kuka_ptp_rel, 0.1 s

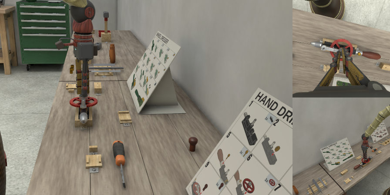R joints -15 7 36 101 2 35 19, 498 131 886, -1 1 -100, 11 99 1, 6. Torso joints 196. Base. Camera 133 -909 1255, 49 80 -34, 86 -51 4

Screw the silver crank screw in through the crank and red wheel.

PTP_REL {A1 0.03, A2 -0.07, A3 -0.01, A4 0.15, A5 0.12, A6 -0.18, A7 11.74}
GRIP(0.0)
